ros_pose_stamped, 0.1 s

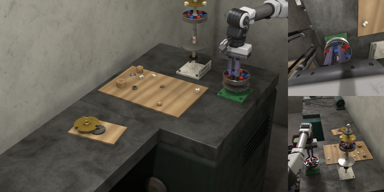R 579 -46 980, 0 -1 -100, 96 -28 1, 13. Base. Camera 464 1569 1856, 25 -82 -52, -96 -27 -3
pose: {position: {x: 0.5791, y: -0.0460, z: 0.9803}, orientation: {x: 0.800, y: 0.600, z: -0.003, w: 0.007}}
gripper: {position: 0.0132}
base: {forward: 0.0000, left: 0.0000, turn_left: 0.000}

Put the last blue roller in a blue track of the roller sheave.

pose: {position: {x: 0.5778, y: -0.0467, z: 0.9753}, orientation: {x: 0.797, y: 0.604, z: -0.003, w: 0.007}}
gripper: {position: 0.0106}
